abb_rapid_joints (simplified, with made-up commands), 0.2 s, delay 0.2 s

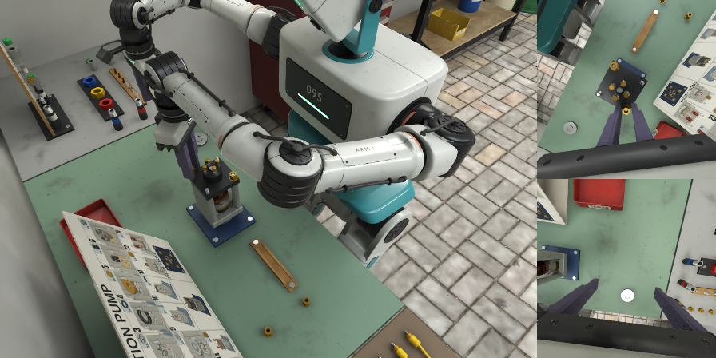R joints 118 75 -102 114 -77 101 -142, 378 -361 192, 0 0 -100, 4 -100 0, 128. L joints 102 -8 -85 73 100 -96 -146, 403 -118 186, 0 0 -100, 76 66 0, 23. Torso joints 340. Base. Camera 574 458 815, -36 -54 -76, -82 57 -1
T_ROB_R: MoveAbsJ [118.2,74.8,-101.7,114.1,-76.7,101.0,-142.2], v10, fine, tool0;
T_ROB_R: g_MoveTo 128.0;
T_ROB_L: MoveAbsJ [101.5,-8.5,-84.7,73.4,100.1,-96.4,-146.1], v10, fine, tool0;
T_ROB_L: g_MoveTo 23.0;
Set_torso [339.9];
Set_base [0.0,0.0,0.0];

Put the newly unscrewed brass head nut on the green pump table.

T_ROB_L: MoveAbsJ [101.5,-8.5,-84.8,73.4,100.1,-96.4,-145.7], v10, fine, tool0;
T_ROB_L: g_MoveTo 0.0;
Set_base [-0.1,0.0,0.0];
